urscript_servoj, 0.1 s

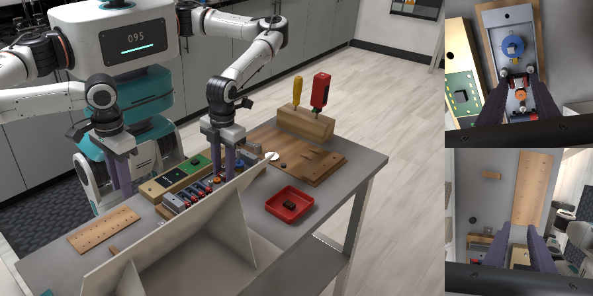R joints 90 55 -89 122 -90 91 -28, 381 -217 108, 0 0 -100, -100 -8 0, 30. L joints 90 22 -102 98 -92 78 -10, 436 61 42, 1 0 -100, 100 7 1, 39. Torso joints 389. Base. Camera 1088 -489 696, -64 53 -55, 65 76 -2
servoj([1.5722, 0.9613, -1.5606, 2.1240, -1.5640, 1.5824, -0.4840]) # right
rq_move(196) # right
servoj([1.5734, 0.3922, -1.7728, 1.7163, -1.6025, 1.3680, -0.1724]) # left
rq_move(178) # left
set_torso([0.389])
set_base([0.000, 0.000, 0.0000])

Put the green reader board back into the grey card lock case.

servoj([1.5783, 0.3928, -1.7691, 1.7177, -1.5965, 1.3735, -0.1729]) # left
